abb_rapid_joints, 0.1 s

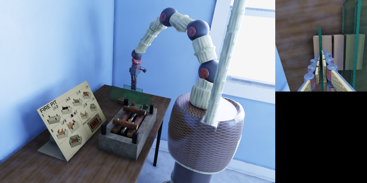R joints 27 35 34 73 0 38 -28, 610 -287 106, 1 0 -100, -3 100 0, 4. Torso joints 284. Base. Camera -61 1087 793, 38 -82 -43, -89 -45 8
MoveAbsJ [26.5,35.0,33.6,73.1,0.4,37.7,-28.5], vmax, fine, tool0;
g_MoveTo 4.2;
Set_torso [284.4];
Set_base [0.0,0.0,0.0];

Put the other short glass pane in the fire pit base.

MoveAbsJ [26.5,32.7,33.1,74.3,0.5,39.3,-28.5], vmax, fine, tool0;
g_MoveTo 0.1;
